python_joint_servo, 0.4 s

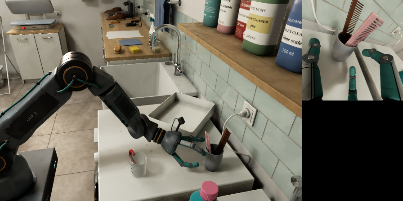R joints -3 43 106 60 -56 82, 755 -92 75, 82 -48 -31, -50 -86 0, 93, tips 0 -92 143, 31 18 147, -31 18 147. Torso joints 429. Camera 451 -663 675, 18 84 -51, 98 -20 0
arm.servo_j([-0.056, 0.757, 1.845, 1.043, -0.970, 1.438])
arm.gripper.move(0.093)
arm.move_thumb(0.000, -0.092, 0.143)
arm.move_index(0.031, 0.018, 0.147)
arm.move_middle(-0.031, 0.018, 0.147)
torso.move(0.429)

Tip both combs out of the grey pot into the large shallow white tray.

arm.servo_j([-0.012, 0.881, 1.649, 1.011, -0.889, 1.369])
arm.gripper.move(0.094)
arm.move_thumb(0.000, -0.092, 0.142)
